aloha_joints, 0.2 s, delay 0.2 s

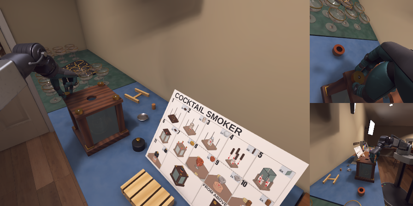R joints -33 97 126 -3 -61 5, 641 396 1081, -1 0 -100, 88 48 -1, 20, tips 13 29 122, 24 64 122, 6 64 122, -9 30 72, -16 31 62. Torso joints 706. Base. Camera 366 -294 1457, 65 52 -56, 61 -79 -2
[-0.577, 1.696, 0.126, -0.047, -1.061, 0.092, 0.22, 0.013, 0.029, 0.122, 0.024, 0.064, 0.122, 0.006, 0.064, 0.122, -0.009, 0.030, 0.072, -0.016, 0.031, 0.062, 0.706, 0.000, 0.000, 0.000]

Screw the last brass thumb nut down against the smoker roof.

[-0.708, 1.690, 0.159, -0.551, -1.345, 1.041, 0.05, 0.018, 0.046, 0.116, 0.022, 0.057, 0.121, 0.006, 0.058, 0.120, -0.009, 0.029, 0.066, -0.016, 0.031, 0.058, 0.706, 0.000, 0.000, 0.000]
